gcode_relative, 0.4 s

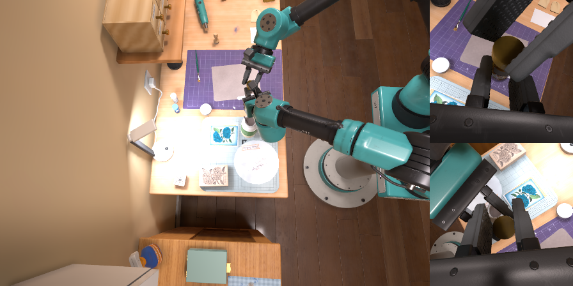R 726 -80 341, 28 73 -62, 93 -36 -1, 27. L 719 -70 290, 33 -82 -46, -93 -37 0, 23. Camera 755 340 1118, 9 -25 -97, -99 -9 -7

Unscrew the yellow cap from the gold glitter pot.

T1 G91 G1 X-1.3 Y0.3 Z0.0 A0.0 B0.0 C16.6 S0.0
T2 G91 G1 X3.1 Y0.7 Z0.7 A0.4 B0.2 C-15.5 S0.0
